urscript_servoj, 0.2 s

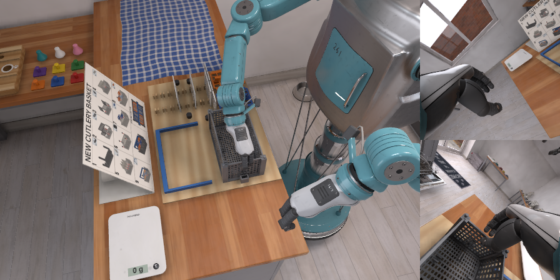R joints 75 10 -98 70 101 -35 -34, 466 88 121, 3 10 -99, 12 99 11, 14, tips 15 33 124, 21 61 125, 4 61 125. L joints 88 73 -63 105 76 -81 30, 480 390 393, 0 0 -100, -100 1 0, 40, tips 15 -19 124, 21 -74 125, 4 -74 125. Torso joints 492. Base. Camera 706 564 1027, -15 -54 -83, -94 34 -5
servoj([1.3140, 0.1688, -1.7163, 1.2275, 1.7551, -0.6096, -0.5861]) # right
rq_move(219) # right
set_thumb([0.015, 0.033, 0.124]) # right
set_index([0.021, 0.061, 0.125]) # right
set_middle([0.004, 0.061, 0.125]) # right
servoj([1.5328, 1.2691, -1.1043, 1.8256, 1.3299, -1.4059, 0.5211]) # left
rq_move(149) # left
set_thumb([0.015, -0.019, 0.124]) # left
set_index([0.021, -0.074, 0.125]) # left
set_middle([0.004, -0.074, 0.125]) # left
set_torso([0.492])
set_base([0.000, 0.000, 0.0000])

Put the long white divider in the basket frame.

servoj([1.3947, 0.2646, -1.7593, 1.3864, 1.6650, -0.5709, -0.3742]) # right
rq_move(210) # right
set_thumb([0.015, 0.031, 0.124]) # right
set_index([0.021, 0.062, 0.125]) # right
set_middle([0.004, 0.063, 0.125]) # right
servoj([1.5338, 1.2680, -1.1043, 1.8277, 1.3288, -1.4077, 0.5237]) # left
set_base([0.000, 0.000, -0.0001])
